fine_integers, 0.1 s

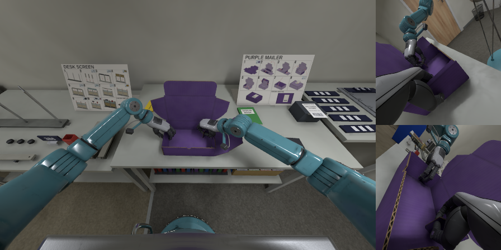R 536 -78 35, 21 12 -97, 58 79 22, 0, tips 16 34 107, 20 48 107, 7 46 59. L 512 121 32, 1 0 -100, 0 100 0, 12, tips 17 -47 119, 22 -73 125, 4 -75 124. Base. Head 0 50. Camera 148 1 560, 65 0 -76, 0 -100 0
53643,-7797,3511,9393,28163,2707,0,1613,3374,10694,1984,4790,10747,685,4562,5938,51210,12096,3170,-6,31275,3,1196,1737,-4707,11949,2162,-7278,12527,439,-7526,12363,0,0,0,10,8723

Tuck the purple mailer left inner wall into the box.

53375,-8086,1369,9493,28451,2685,0,1833,4442,9887,2279,3305,9513,657,4517,6268,51347,11950,2517,-52,31313,65,18,1930,-6598,10959,2040,-5412,12042,435,-7512,12404,-1,-1,-1,37,8727
